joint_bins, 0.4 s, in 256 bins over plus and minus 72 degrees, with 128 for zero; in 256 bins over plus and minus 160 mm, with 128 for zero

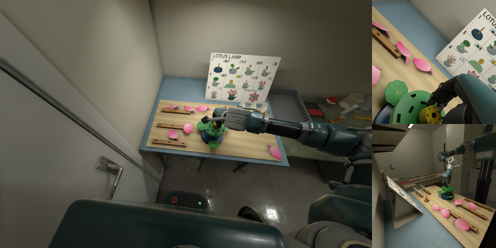R joints 72 54 -96 124 32 -67 76, 478 -111 143, 0 -1 -100, 99 14 0, 22, tips 14 29 124, 23 66 125, 5 65 125, -11 43 56, -22 41 51. Torso joints 797. Base. Head 7 58. Camera 120 3 685, 53 6 -85, 11 -99 0

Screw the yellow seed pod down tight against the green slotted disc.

126 124 130 128 126 117 139 19 128 128 128 128 128 128 128 128 128 128 128 128 128 128 128 128 128 128 128 128 128
